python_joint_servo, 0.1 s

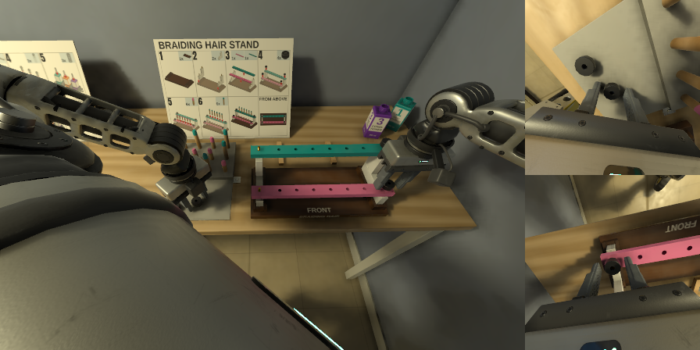R joints 84 14 -94 74 -94 83 -159, 499 -34 101, 0 0 -100, -64 77 0, 42. L joints 44 97 -87 137 59 -58 137, 209 351 22, 0 0 -100, 100 -4 0, 42. Torso joints 465. Base. Head 37 53. Camera 100 45 490, 49 37 -79, 60 -80 0
right.servo_j([1.468, 0.236, -1.647, 1.288, -1.639, 1.449, -2.779])
right.gripper.move(0.042)
left.servo_j([0.761, 1.690, -1.514, 2.390, 1.028, -1.018, 2.391])
left.gripper.move(0.042)
torso.move(0.465)
base.move(0.000, 0.000, 0.000)
head.move(0.645, 0.918)

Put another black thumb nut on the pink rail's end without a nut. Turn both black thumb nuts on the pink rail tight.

right.gripper.move(0.002)
left.servo_j([0.759, 1.688, -1.516, 2.387, 1.025, -1.016, 2.392])
left.gripper.move(0.002)
